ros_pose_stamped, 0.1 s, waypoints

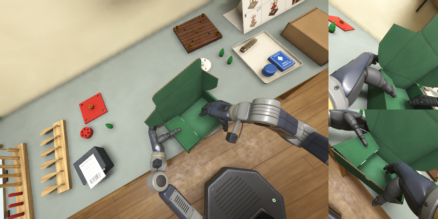R 489 -103 850, -6 10 -99, 98 19 -4, 96, tips 15 -12 123, 21 106 124, 4 99 128, -13 107 122, -28 104 102. L 612 48 870, 24 -95 -22, -97 -23 -5, 96, tips 21 15 121, 21 -104 125, 4 -106 125, -13 -107 122, -28 -103 103. Base. Camera 413 84 1484, 38 -9 -92, -62 -77 -18
right_pose: {position: {x: 0.4893, y: -0.1029, z: 0.8500}, orientation: {x: -0.636, y: -0.769, z: -0.019, w: 0.055}}
right_gripper: {position: 0.0960}
right_thumb: {thumb_x: 0.0149, thumb_y: -0.0122, thumb_z: 0.1228}
right_index: {index_x: 0.0213, index_y: 0.1057, index_z: 0.1239}
right_middle: {middle_x: 0.0038, middle_y: 0.0986, middle_z: 0.1284}
right_ring: {ring_x: -0.0126, ring_y: 0.1067, ring_z: 0.1218}
right_little: {little_x: -0.0277, little_y: 0.1039, little_z: 0.1025}
left_pose: {position: {x: 0.6121, y: 0.0484, z: 0.8698}, orientation: {x: 0.602, y: -0.495, z: 0.504, w: 0.371}}
left_gripper: {position: 0.0960}
left_thumb: {thumb_x: 0.0211, thumb_y: 0.0152, thumb_z: 0.1212}
left_index: {index_x: 0.0208, index_y: -0.1042, index_z: 0.1247}
left_middle: {middle_x: 0.0041, middle_y: -0.1060, middle_z: 0.1254}
left_ring: {ring_x: -0.0127, ring_y: -0.1068, ring_z: 0.1218}
left_little: {little_x: -0.0278, little_y: -0.1030, little_z: 0.1030}
base: {forward: 0.0000, left: 0.0000, turn_left: 0.000}

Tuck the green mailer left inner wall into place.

right_pose: {position: {x: 0.4936, y: -0.0783, z: 0.8646}, orientation: {x: -0.661, y: -0.744, z: -0.083, w: 0.051}}
right_thumb: {thumb_x: 0.0150, thumb_y: -0.0128, thumb_z: 0.1227}
right_index: {index_x: 0.0213, index_y: 0.1059, index_z: 0.1238}
right_middle: {middle_x: 0.0038, middle_y: 0.1066, middle_z: 0.1254}
right_little: {little_x: -0.0276, little_y: 0.1040, little_z: 0.1026}
left_pose: {position: {x: 0.6117, y: 0.0490, z: 0.8634}, orientation: {x: 0.600, y: -0.500, z: 0.505, w: 0.367}}
left_thumb: {thumb_x: 0.0121, thumb_y: 0.0172, thumb_z: 0.1192}
left_index: {index_x: 0.0209, index_y: -0.1051, index_z: 0.1244}
left_middle: {middle_x: 0.0041, middle_y: -0.1059, middle_z: 0.1253}
left_ring: {ring_x: -0.0127, ring_y: -0.1062, ring_z: 0.1217}
left_little: {little_x: -0.0279, little_y: -0.1040, little_z: 0.1023}
base: {forward: -0.0002, left: -0.0002, turn_left: 0.000}
